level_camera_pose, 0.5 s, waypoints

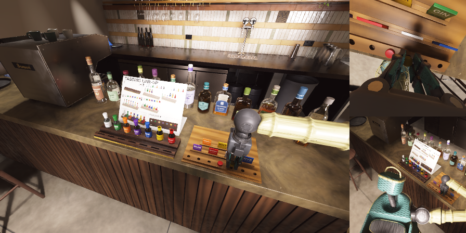R 255 555 418, 1 100 0, 95 -1 -32, 20. Base. Head -16 36. Camera 617, 0 59 81, 100 0 0
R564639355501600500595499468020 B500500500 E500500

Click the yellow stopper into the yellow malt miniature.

R543626366501600500595499468012
